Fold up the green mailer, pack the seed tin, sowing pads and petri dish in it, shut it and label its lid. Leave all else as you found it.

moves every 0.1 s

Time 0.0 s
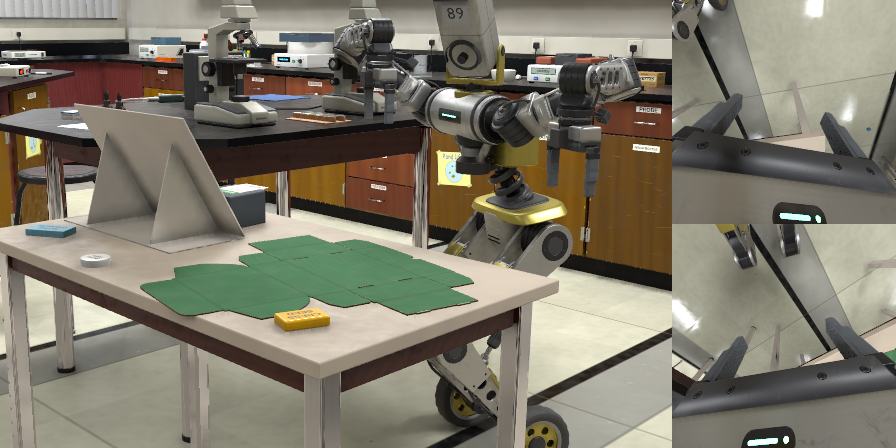C513 R527565823500600500537500407110e512521893 L617585697500600500537500407110e655534758

hold
R500497500 L500497500
R500491500e500491500 L500491500e500491500
R500482500e500482500 L500482500e500482500
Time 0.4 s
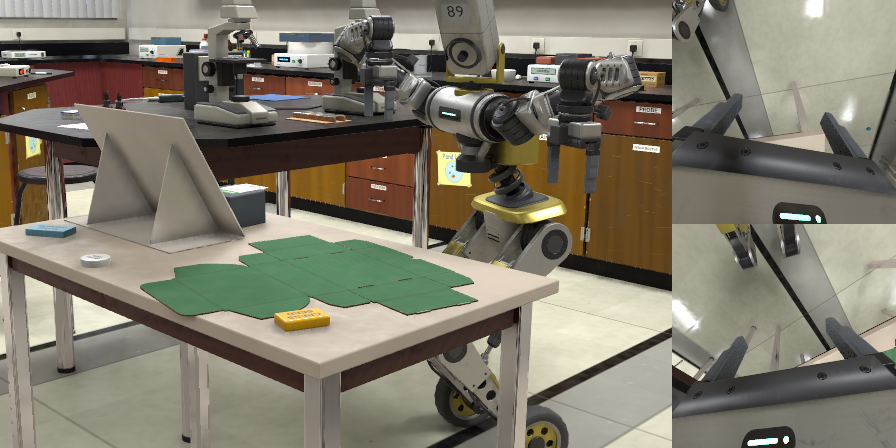C513 R527562823500600500537500407110e512520893 L616582697500600500537500407110e655533758

R500476500e500477500 L500476500e500477500
R500473500e501477500 L500473500e499477500
R500476500e501478500 L500476500e500478500
R500479500e500479500 L500479500e500479500
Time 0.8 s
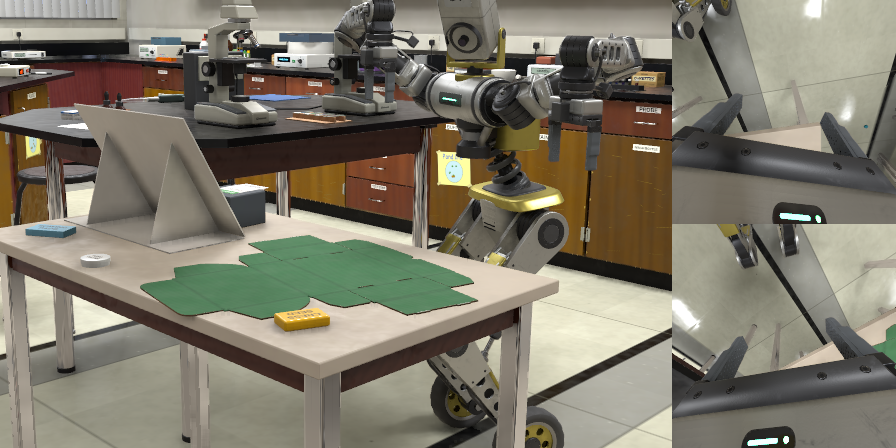C513 R527551823500600500537500407110e512510892 L617572697500600500537500407110e655523758

R500482500e499480500 L500482500e500480500
R500487500e498482500 L500487500e501482500
hold
hold
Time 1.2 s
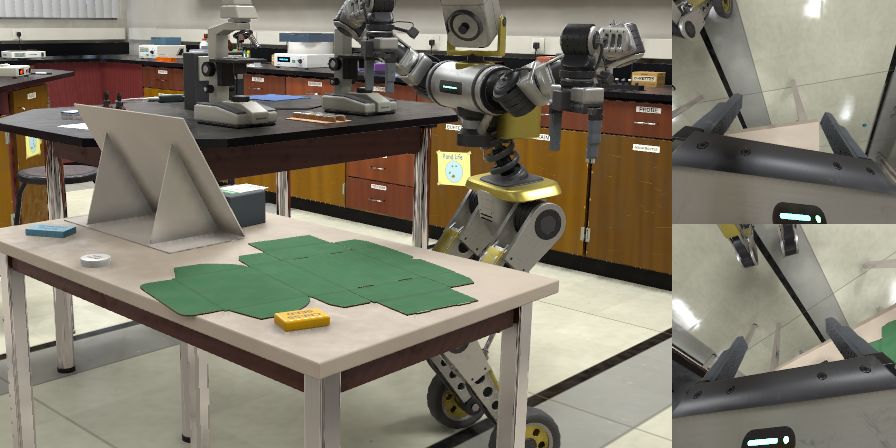C513 R527547823500600500537500407110e512503893 L617567697500600500537500407110e655516758

hold
hold
hold
L500500500
L498502500
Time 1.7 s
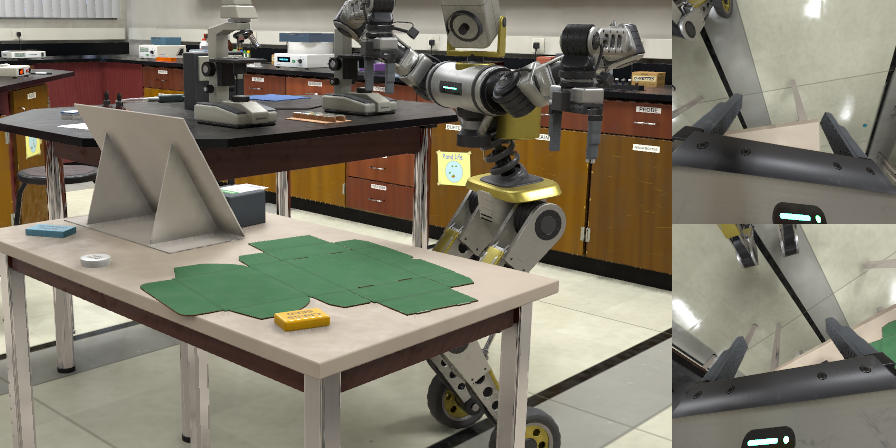C513 R527547823500600500537500407110e512503893 L616567697500600500537500407110e655516758

L494508500501500501500
L489514500502499501500e498512492
L483520500503499501500e496518488
L475525501503499502500e494523485
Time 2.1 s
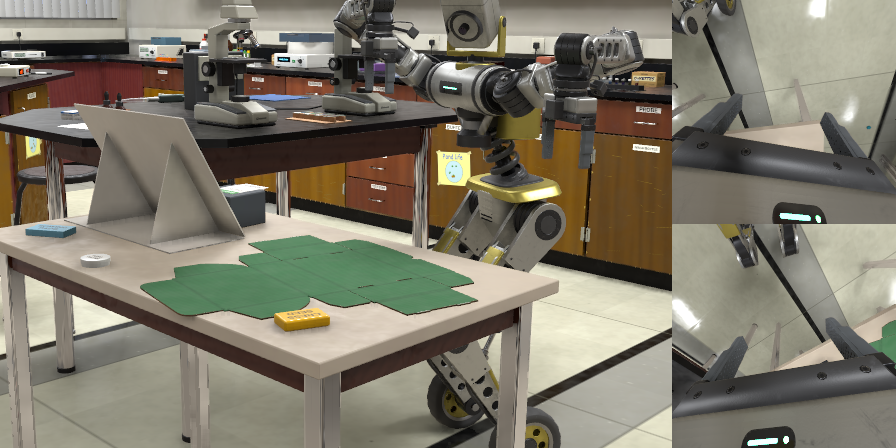C513 R527547823500600500537500407110e512503893 L613571697499600502538502407110e654521754

L468529502503499502500e491527483
L460531504503500503500e486529481
L451531507502500503500e481531480
L443529510502501503500e476533480
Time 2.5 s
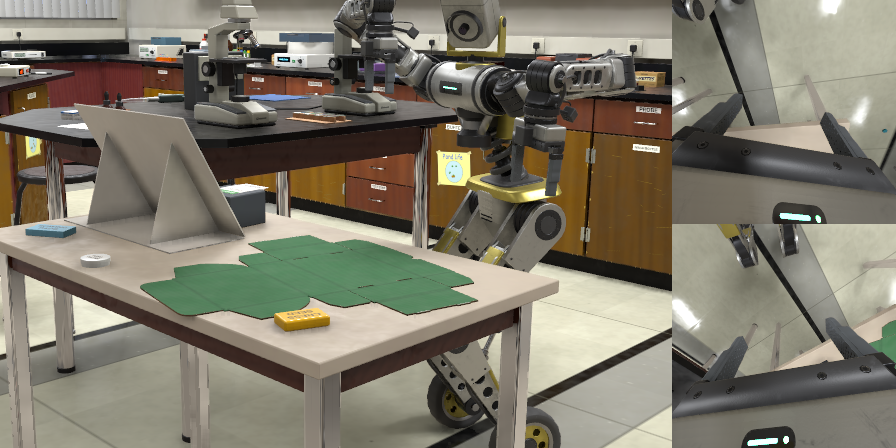C513 R527547823500600500537500407110e512503893 L595586698494600507538508408110e648533746

L436525514501502503500e470532480
L430520518500502503500e464529482
L426513522498503504500
L425506526497503505500
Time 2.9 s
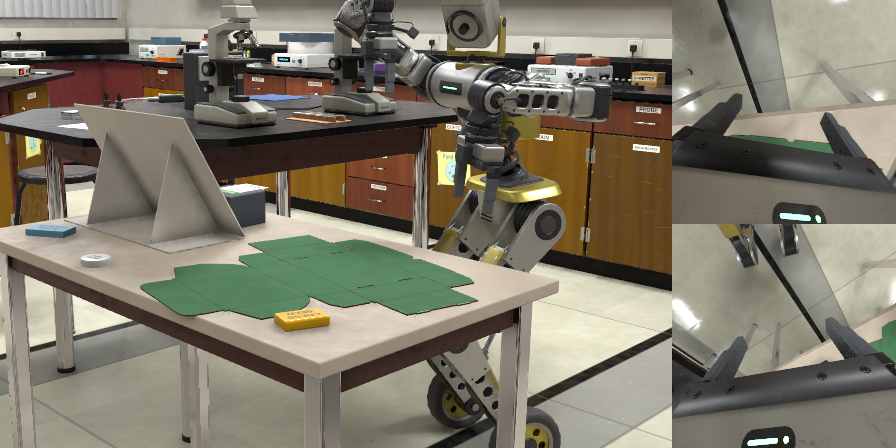C513 R527547823500600500537500407110e512503893 L565595705490599507535510407110e633546738

L430500536500501502500e453516490
L439496545503500498500e451508493
L448491547503499496500e452503497
L455488545501499495500e454500500
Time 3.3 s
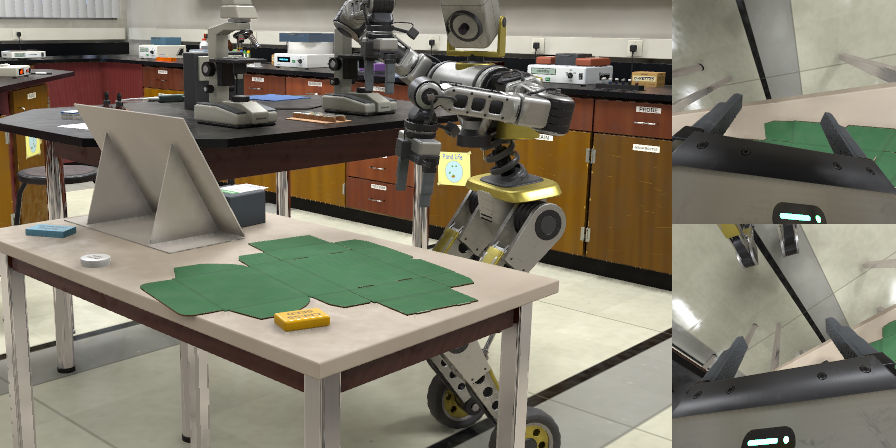C513 R527547823500600500537500407110e512503893 L538593723491599509534511407110e612551735

L462485541498499495500e457493502
L468484536497499496500e463490504
L474483531496499497500
L481486525496500497500
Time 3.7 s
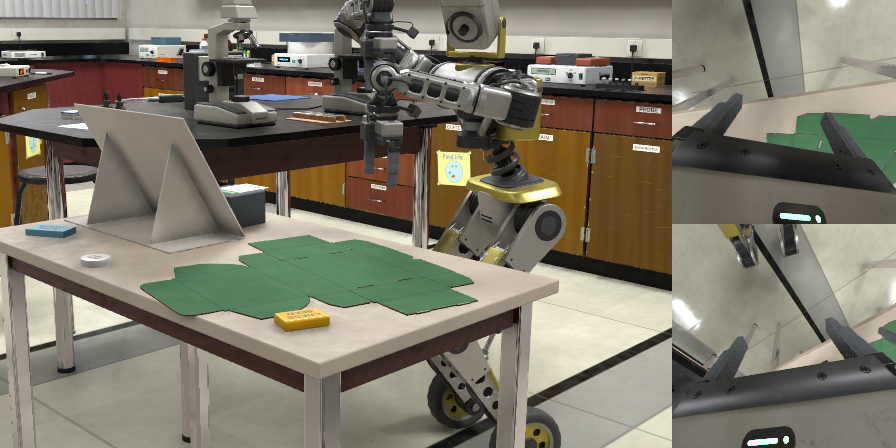C513 R527547823500600500537500407110e512503893 L523586738498600504536505407110e595548736

L486489519496500498500
L491492512e487493504
L496496507499500500500e495495501
Le498497501
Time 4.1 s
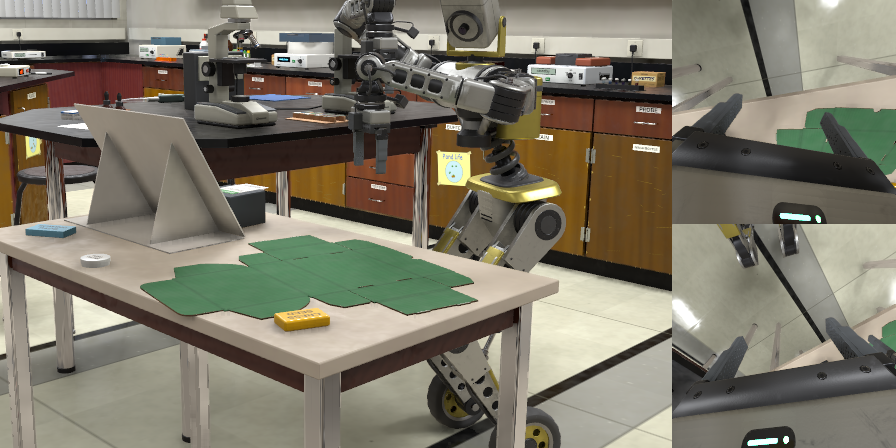C513 R527547823500600500537500407110e512503893 L519582744500600500536500407110e588545738

hold
L500500499
hold
hold
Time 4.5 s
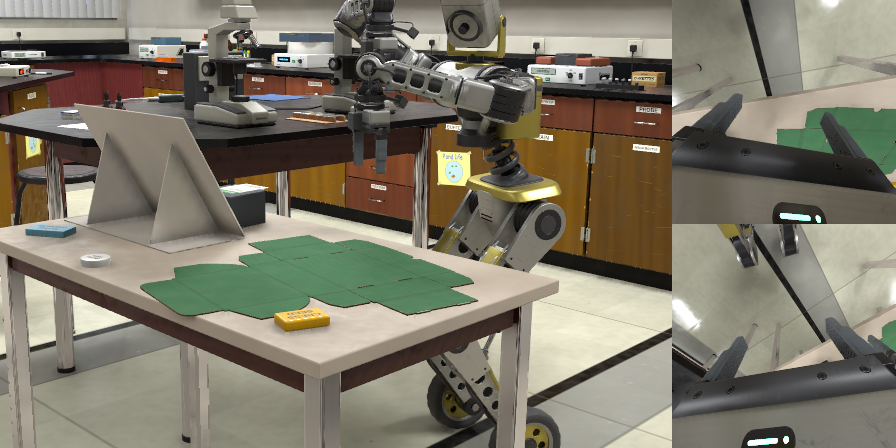C513 R527547823500600500537500407110e512503893 L519583744500600500536500407110e588545738

hold
B500500503
B501500509
L500500500 B502500517
B503500525
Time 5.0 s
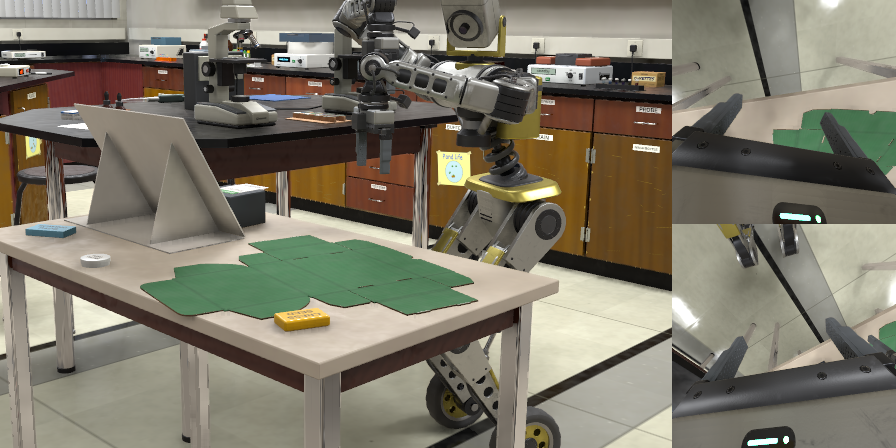C513 R528547821500600500539500408110e511503890 L521582742500600500539500408110e591545737

B504500533
L501500499 B505500541
R500500499 B505500548
L501500500500499500500 B506501555
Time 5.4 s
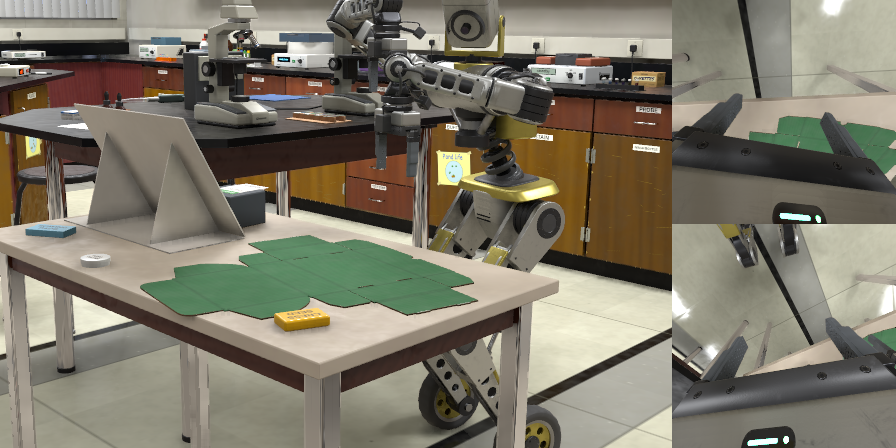C513 R532547812500600500550500413110e507503878 L535583733500600500549500413110e605545736

B507501560
B507500566
B508500571
R501500500 L501500500 B508501575
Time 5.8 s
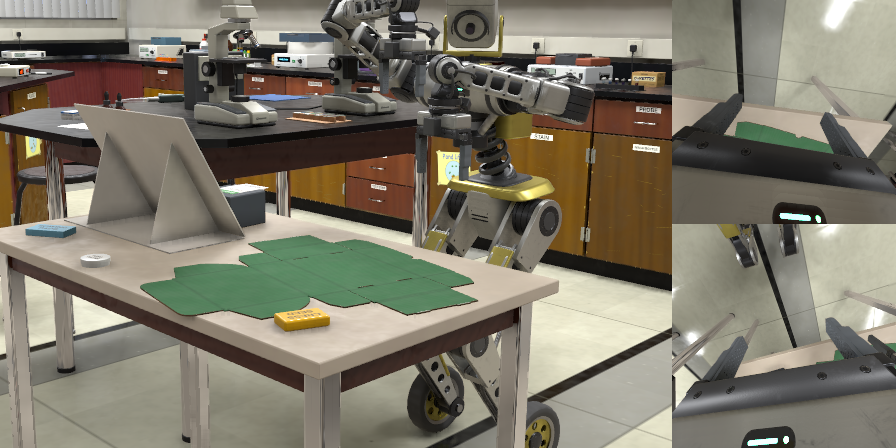C513 R541547798500600500566500425110e503503858 L560582721500600500566500425110e628545738

B509501577
B509501580
B509500582
B509500583
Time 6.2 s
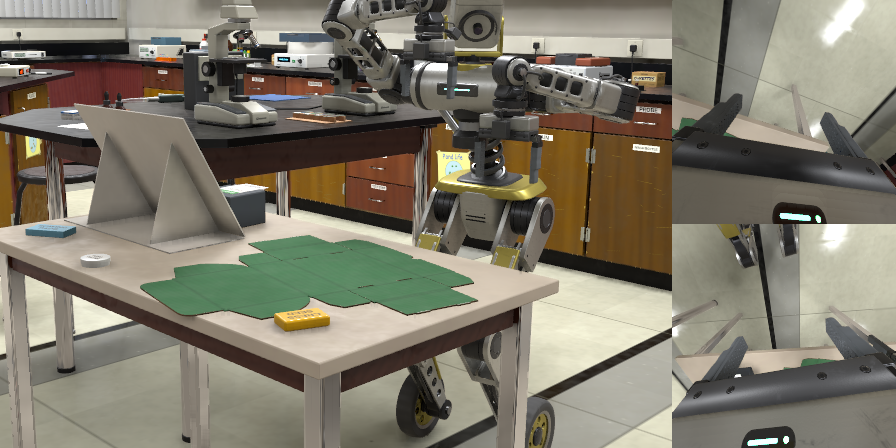C513 R554547785500600500580500440110e504503833 L588583714500600500580500440110e654545746

B509501583
B509501582
B509501581
B509500579
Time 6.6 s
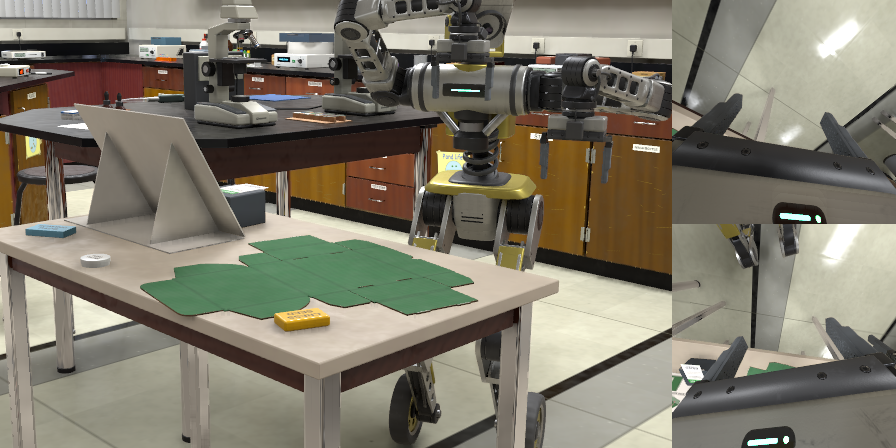C513 R572547774500600500592500462110e512503808 L622583713500600500593500462110e678545761

B508500575
B508501571
B508501566
B507500561
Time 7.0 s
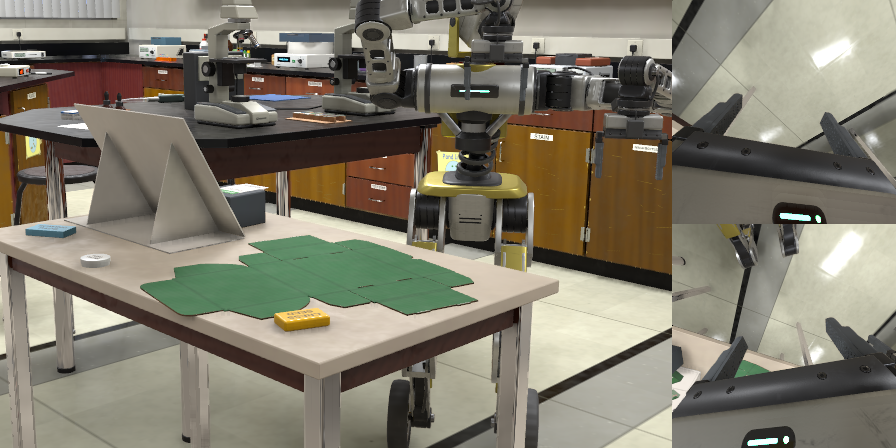C513 R590547768500600500599500483110e524503788 L652583720500600500599500484110e696545778

B506500555
L499499500 B505500548
B505500541
R499500500 B504500534
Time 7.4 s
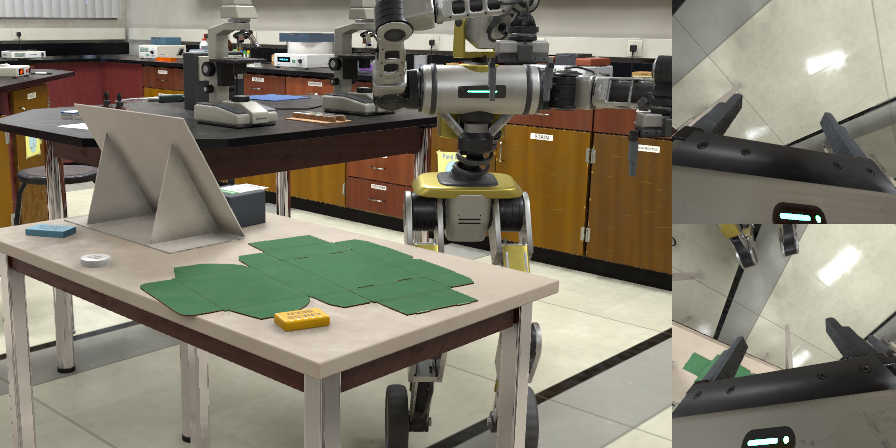C513 R604547766500600500600500501110e534503776 L674583730500600500600500501110e706545792

B503501527
B502501518
L499500499 B501500510
R499500500 B502499503
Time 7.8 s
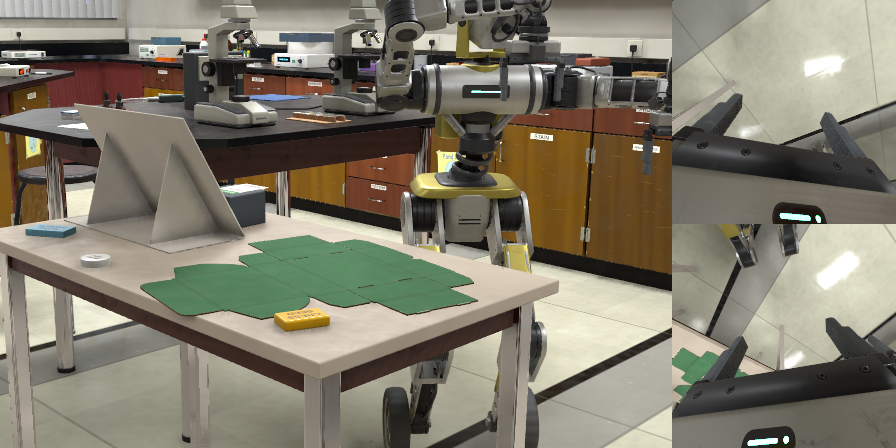C513 R609547766500600500600500507110e538503772 L681583734500600500600500507110e709545798

B509500500
B520500499
B531500500
B541500500
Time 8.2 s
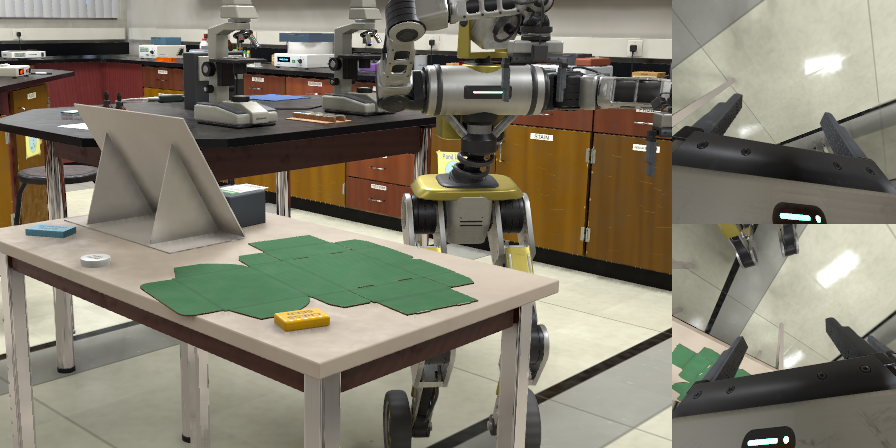C513 R609547758500600500600500507110e538503765 L681582726500600500600500507110e709545790

B550500500
B557500500
B562500500
B565500500
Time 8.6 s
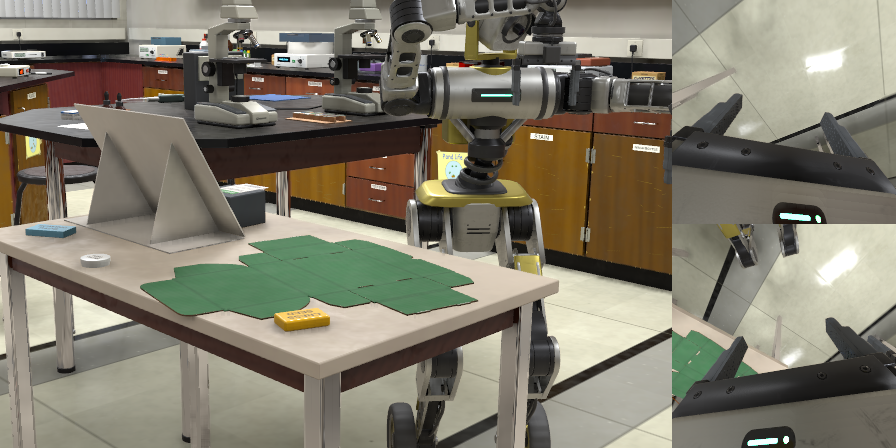C513 R611547734500600500600500507110e540503741 L683582702500600500600500507110e711545767

B566500500
B566500500
B564500500
B560500500
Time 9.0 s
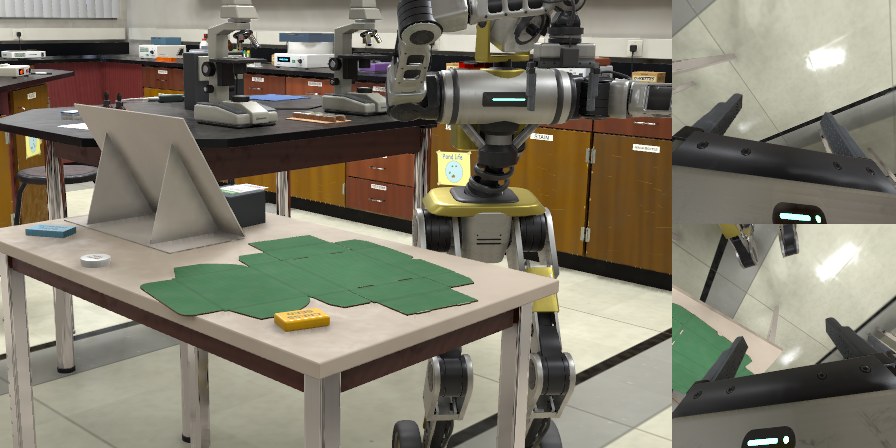C513 R613547706500600500600500507110e542503712 L685583673500600500600500507110e713545738

B554500500
B546500500
B537500500
B527500499
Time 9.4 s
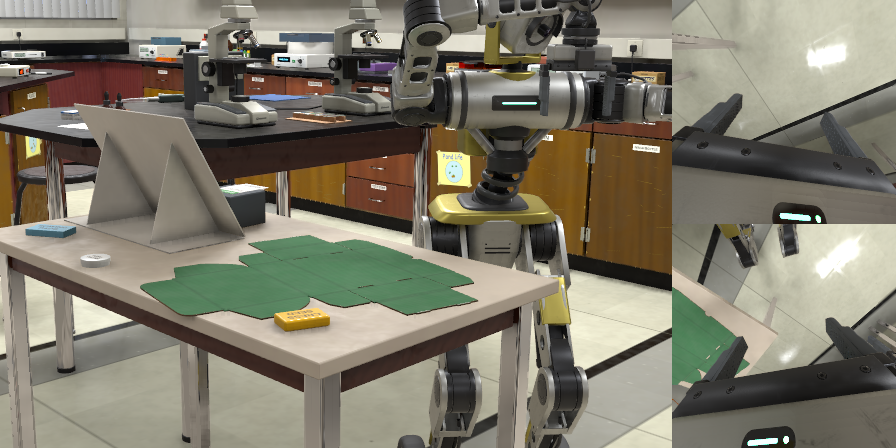C513 R614547685500600500600500507110e543503692 L686583653500600500600500507110e714545717

B517500499
hold
B501500495
B501500486
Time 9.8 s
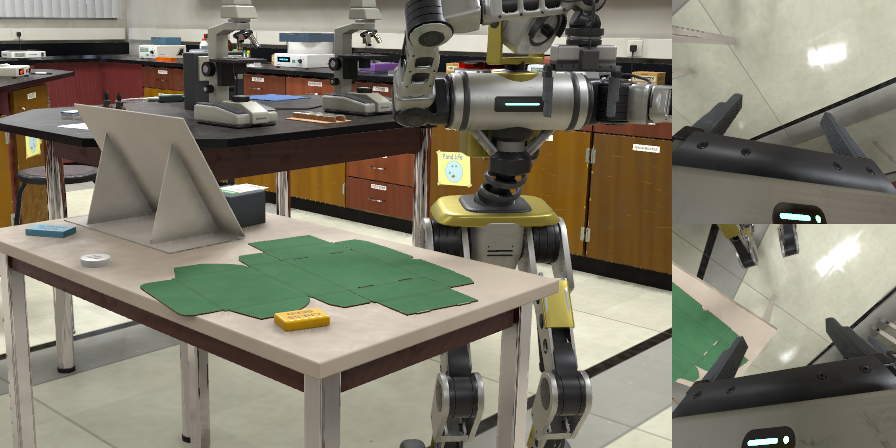C513 R614547681500600500600500506110e543503688 L686583648500600500600500507110e714545712

B504500476
R499500498 L499501499500501500500 B506500467
R499500499 B508500459
L499500500 B509500451
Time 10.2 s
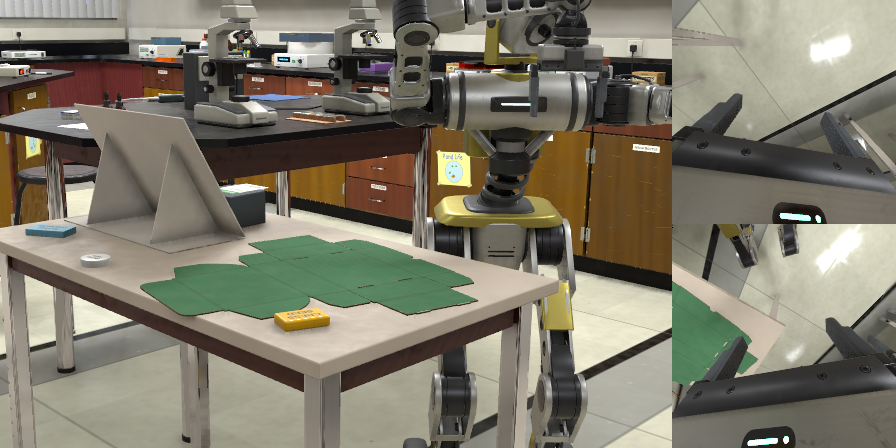C513 R608547678500600500600500498110e536503691 L677583640500600500600500498110e709545699

L499500499 B510499444
B510499437
B511499431
B512499426
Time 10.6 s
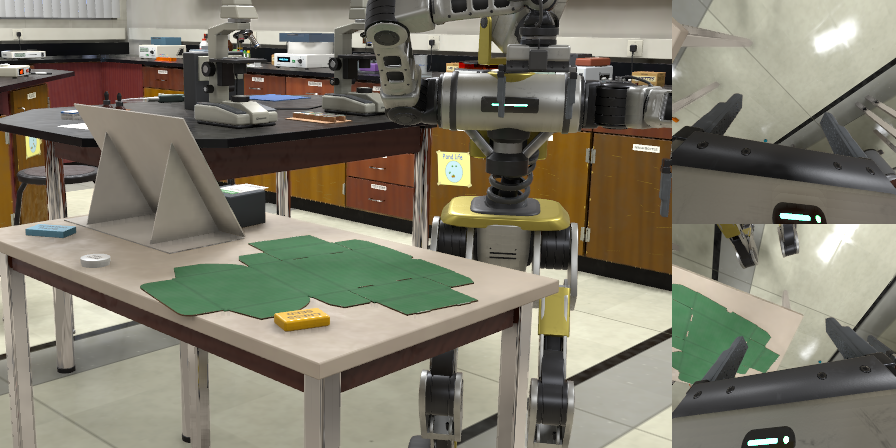C513 R589547673500600500598500478110e523503699 L649583621500600500597500478110e694545675

R499500500 B513499423
L499500500 B513499420
B513499419
B513499419
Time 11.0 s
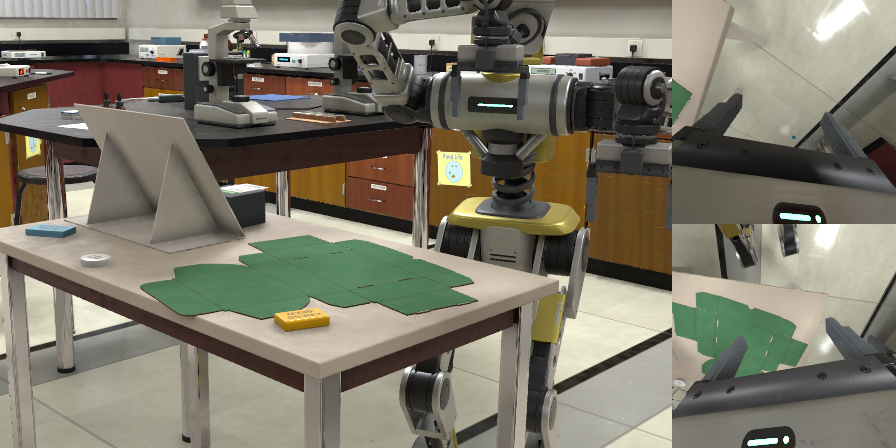C513 R570547671500600500591500458110e509503713 L618583609500600500591500458110e670545649

B513499420
B513499421
B513499424
B512500428
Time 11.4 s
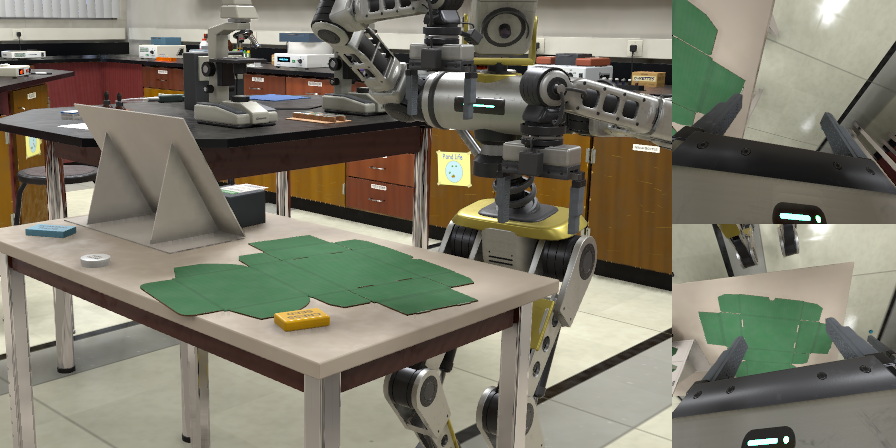C513 R546547675500600500576500436110e499503729 L575583602500600500576500435110e640545629

B511500433
R501500500 B510499440
B509499447
B507500454
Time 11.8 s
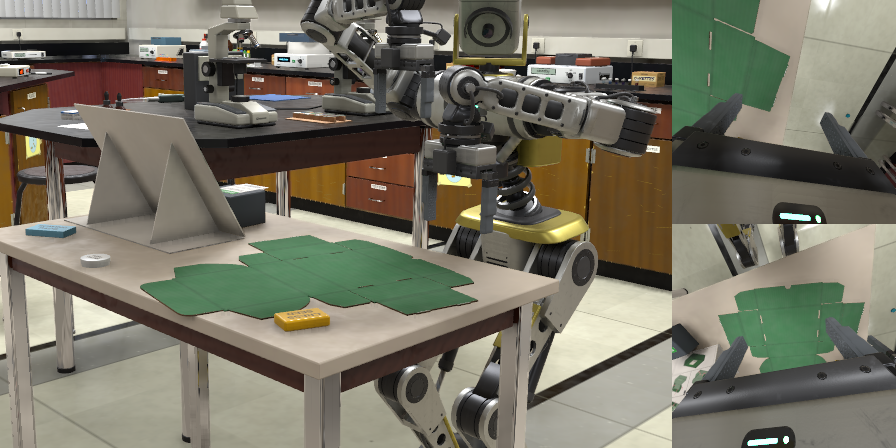C513 R530547682500600500563500423110e494503744 L545583605500600500563500422110e614545619

L501500499500500500500 B506500462
B505500471
L501500500 B504500480
R501500499 B502500489
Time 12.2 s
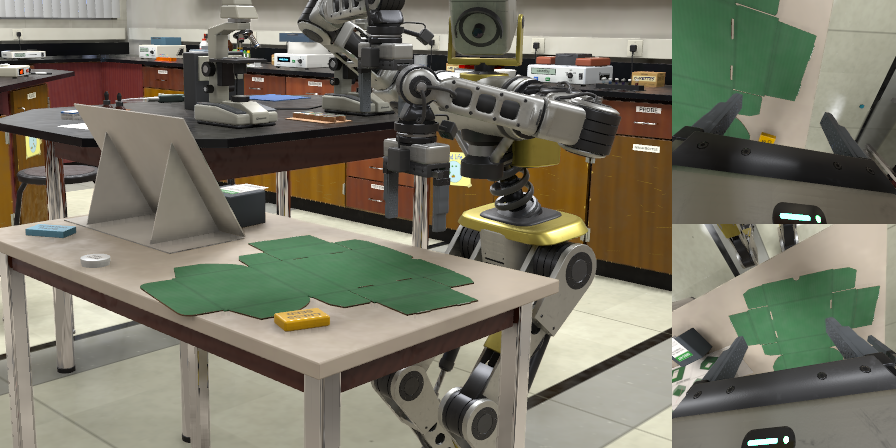C513 R523547686500600500556500417110e493503751 L531583608500600500555500417110e601545616

hold
L501500499
hold
L500500500
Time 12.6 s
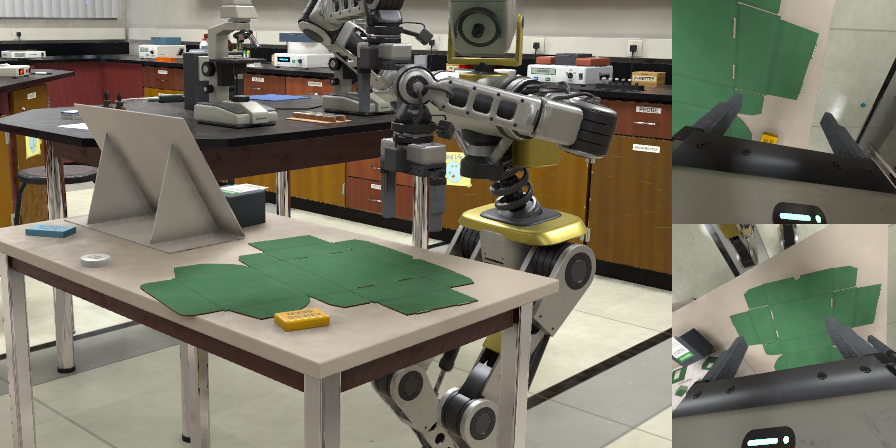C513 R523547686500600500555500417110e493503751 L530583608500600500555500416110e600545616

hold
hold
hold
R484515501500499500460 L488517496500502500460
R468530502500499500460 L476535493500504500460
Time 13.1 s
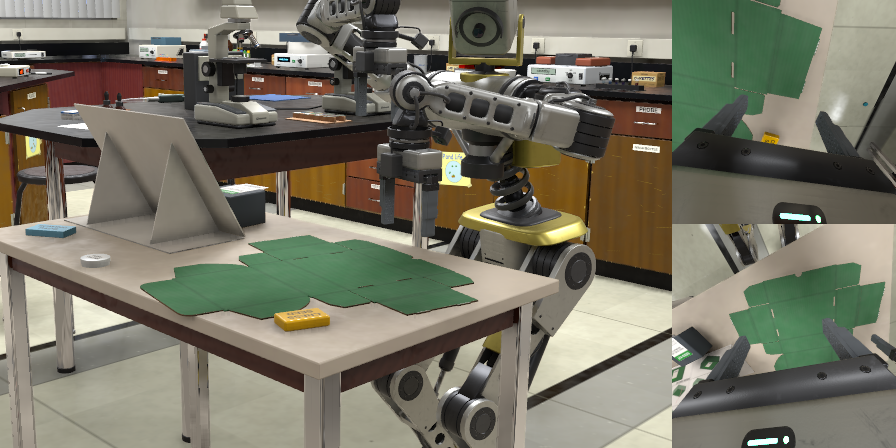C513 R518551687500600500556500417086e491504752 L527587607500600500553500415080e599546616

R460538503500499500460 L470543492500506499460
R461536503500499500460 L471541492500506500460
R462535503500498500460 L472541491499505501460
R461536503500498500466e486519510 L474539492499505501469
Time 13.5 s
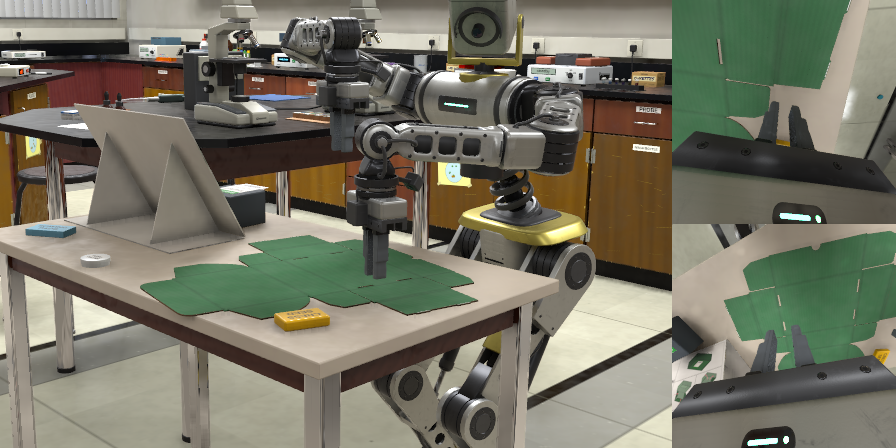C513 R501567688500600500558500418008e483515756 L515605603500600500546500411001e587553618

R462536503 L483526495
R463535503 L494510498
R462535503500499501500 L499502500500500500500
R461535502500498501500
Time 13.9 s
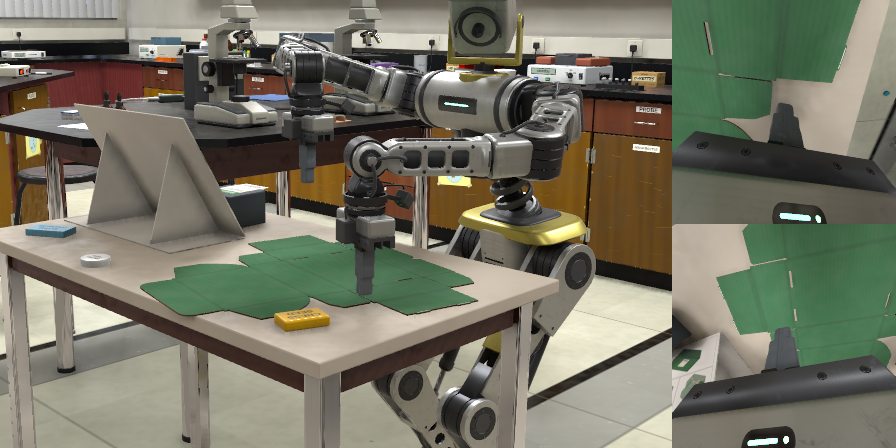C513 R485583689500600500559500419000e478524760 L512610602500600500544500410000e582555620

R462536503500498500500 L500500500
R462536503
R462535503500499500500e496519500
R463535502e498517498
